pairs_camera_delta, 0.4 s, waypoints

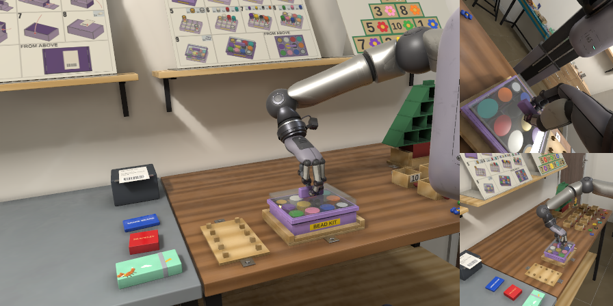R 175 77 766, 6 97 22, 37 19 -91, 8, tips 13 29 104, 19 49 105, 6 48 105, -9 37 47. Base. Camera 367, -7 -96 -26

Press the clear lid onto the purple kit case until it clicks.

position x=+1 y=+3 z=+0 rotation rx=+0.4 ry=+1.0 rz=+0.0 grip=-8 thumb thumb_x=-1 thumb_y=+11 thumb_z=-4 index index_x=-1 index_y=-5 index_z=-2 middle middle_x=-1 middle_y=-8 middle_z=-4 ring ring_x=+0 ring_y=-1 ring_z=+0 | base forward=+0 left=+0 turn_left=+0.0
